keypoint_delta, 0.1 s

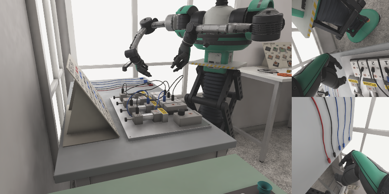R 22 283 1337, 78 62 6, -29 28 92, 14, tips 15 26 124, 15 68 125, 7 44 74, -10 40 66, -22 39 59. L 152 183 1052, -70 69 -18, -40 -60 -69, 15, tips 15 -26 124, 15 -67 125, 7 -43 74, -10 -40 66, -21 -39 59. Base. Camera 365, 0 31 95, 100 0 0

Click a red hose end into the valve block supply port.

R510510495487513541488498534t500500501i500500500m500500500l500500500 L500501506500496494503502500t500501501i500500500m500500500r500500500l500500500 B500500500
